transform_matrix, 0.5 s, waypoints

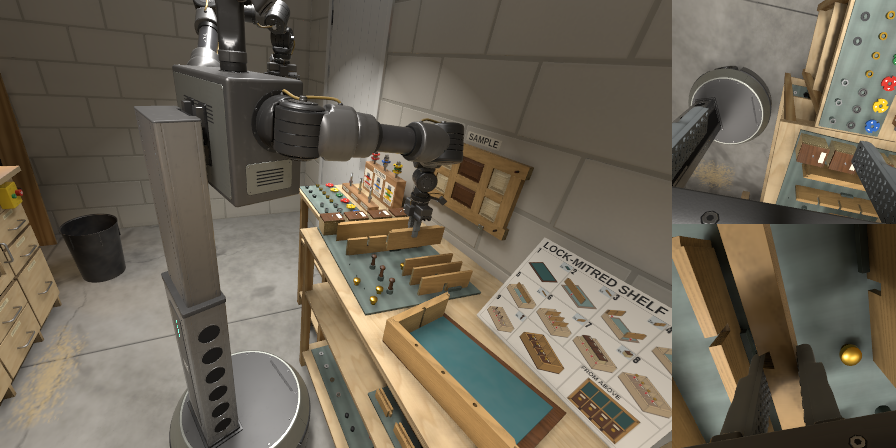R 606 -228 980, 0 0 -100, -36 -93 0, 21. L 424 403 1371, 0 0 -100, 94 -33 0, 110. Base. Camera -287 -786 1519, 59 66 -47, 77 -64 8
right matrix: 0.934 -0.357 0.003 0.606 -0.357 -0.934 0.000 -0.228 0.003 -0.001 -1.000 0.980; gripper: 0.021
left matrix: 0.331 0.943 -0.004 0.424 0.943 -0.331 -0.001 0.403 -0.003 -0.004 -1.000 1.371; gripper: 0.110
base: 0.000 0.000 0.000

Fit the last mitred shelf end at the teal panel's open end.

right matrix: 0.948 -0.319 -0.002 0.532 -0.319 -0.948 -0.003 -0.316 -0.001 0.003 -1.000 1.035; gripper: 0.000
left matrix: 0.331 0.943 -0.003 0.422 0.943 -0.331 0.000 0.403 -0.001 -0.003 -1.000 1.372
